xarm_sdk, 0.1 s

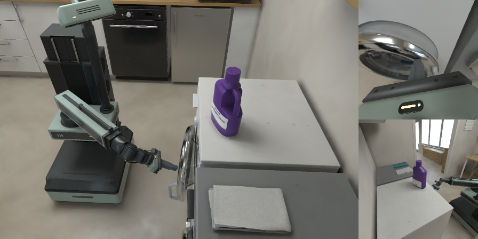R 353 615 582, -11 81 -57, 99 14 0, 0. Camera 1145 663 1656, -73 -3 -68, -4 100 1
arm.set_servo_cartesian([353.3, 615.0, 582.1, 179.9, -55.0, 98.2])
arm.set_gripper_position(0)

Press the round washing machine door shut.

arm.set_servo_cartesian([356.0, 630.7, 582.9, 180.0, -55.0, 95.7])
